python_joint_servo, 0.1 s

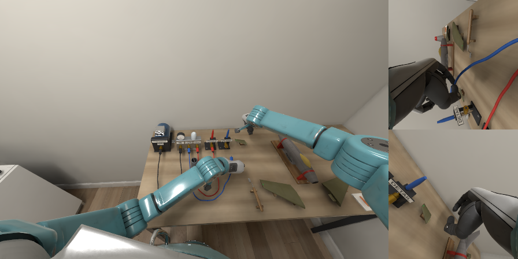R joints 80 17 -96 59 40 -54 44, 665 -164 152, 13 -32 -94, 97 23 6, 8, tips 18 31 106, 18 63 108, 6 44 74. L joints 22 0 -47 91 8 -45 -51, 477 -88 98, 72 0 -69, -6 100 -6, 0, tips 18 -36 107, 19 -54 108, 6 -45 63. Torso joints 429. Base. Head 12 44. Camera 113 17 640, 70 15 -70, 21 -98 0
right.servo_j([1.388, 0.300, -1.673, 1.029, 0.699, -0.940, 0.766])
right.gripper.move(0.008)
right.move_thumb(0.018, 0.031, 0.106)
right.move_index(0.018, 0.063, 0.108)
right.move_middle(0.006, 0.044, 0.074)
left.servo_j([0.376, 0.003, -0.822, 1.589, 0.148, -0.785, -0.888])
left.gripper.move(0.000)
left.move_thumb(0.018, -0.036, 0.107)
left.move_index(0.019, -0.054, 0.108)
left.move_middle(0.006, -0.045, 0.063)
torso.move(0.429)
base.move(0.000, 0.000, 0.000)
head.move(0.210, 0.769)

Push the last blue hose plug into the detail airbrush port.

right.servo_j([1.387, 0.297, -1.673, 1.025, 0.699, -0.938, 0.765])
right.gripper.move(0.007)
right.move_thumb(0.018, 0.030, 0.106)
right.move_index(0.018, 0.063, 0.107)
right.move_middle(0.006, 0.044, 0.075)
left.servo_j([0.446, -0.081, -0.839, 1.349, -0.067, -0.687, -0.641])
left.move_thumb(0.019, -0.042, 0.103)
left.move_index(0.020, -0.048, 0.105)
